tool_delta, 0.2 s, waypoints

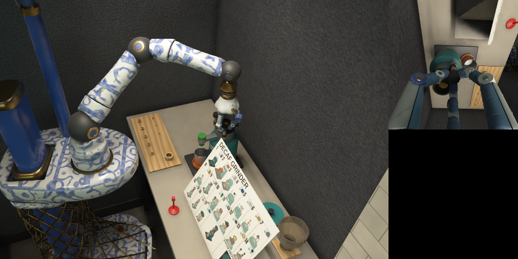R 140 903 1019, 1 100 -2, -99 1 12, 20, tips 0 -18 146, 16 9 147, -16 9 146. Base. Camera 1957, 1 67 74, 100 -2 0

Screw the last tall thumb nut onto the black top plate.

R498501498500500487487t500499500i501500500m500501500 B500500500
